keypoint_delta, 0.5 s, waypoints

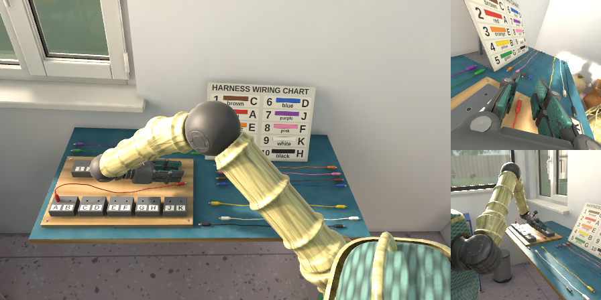R -91 839 752, 90 32 30, 32 0 -95, 32. Base. Camera 931, 7 69 72, 100 -10 0

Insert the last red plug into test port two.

R504511505505501494501500493 B500500500
